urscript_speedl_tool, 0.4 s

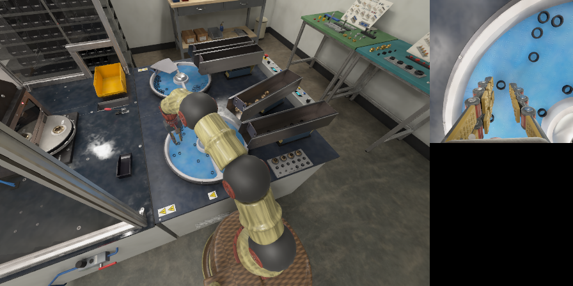R -231 859 636, 1 100 -1, 85 0 52, 27. Base. Camera 899, 0 82 58, 100 0 0

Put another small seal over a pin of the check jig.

speedl(in_tool([-0.003, -0.001, 0.047, 0.00, 0.00, 0.00]), a=5)
rq_move(203)
set_base([0.000, 0.000, 0.000])
